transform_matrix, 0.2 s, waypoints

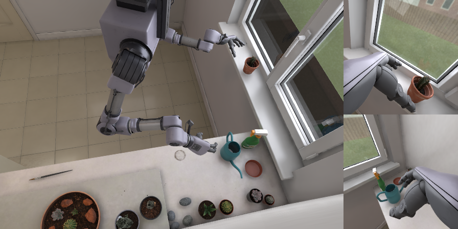R 419 -252 1087, 33 62 -71, 88 -47 0, 70, tips 15 4 125, 24 89 126, 5 89 126, -11 40 66, -27 38 59. L 511 407 1082, 79 -28 -55, -34 -94 -1, 96, tips 15 13 123, 26 -105 125, 5 -106 125, -16 -107 122, -40 -102 103. Base. Camera 269 -701 2114, -5 46 -88, 97 24 7
right matrix: 0.335 0.882 0.331 0.419 0.623 -0.471 0.625 -0.252 0.707 -0.003 -0.707 1.087; gripper: 0.070; thumb: 0.015 0.004 0.125; index: 0.024 0.089 0.126; middle: 0.005 0.089 0.126; ring: -0.011 0.040 0.066; little: -0.027 0.038 0.059
left matrix: 0.514 -0.341 0.787 0.511 -0.192 -0.940 -0.281 0.407 0.836 -0.007 -0.549 1.082; gripper: 0.096; thumb: 0.015 0.013 0.123; index: 0.026 -0.105 0.125; middle: 0.005 -0.106 0.125; ring: -0.016 -0.107 0.122; little: -0.040 -0.102 0.103
base: 0.000 0.000 0.000

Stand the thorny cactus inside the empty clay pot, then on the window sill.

done
